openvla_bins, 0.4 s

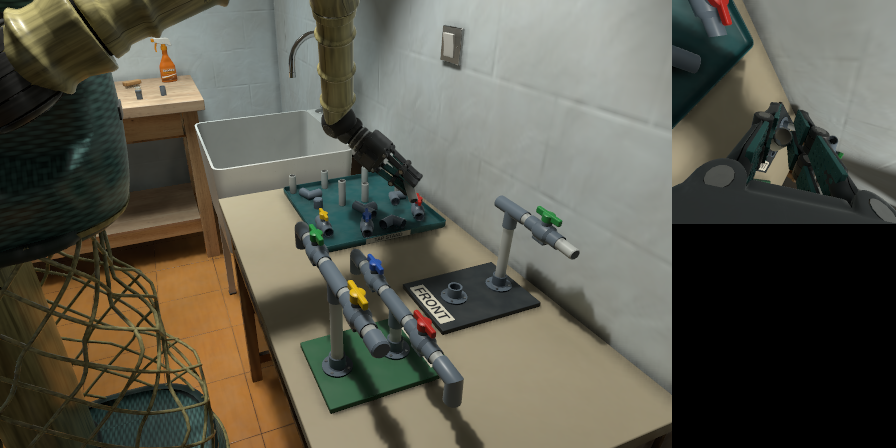R 181 -105 1184, 76 65 -2, 44 -53 -73, 21. Base. Camera 653, -2 -88 -48

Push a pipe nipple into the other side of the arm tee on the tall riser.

185 138 88 71 110 119 0 128 128 128
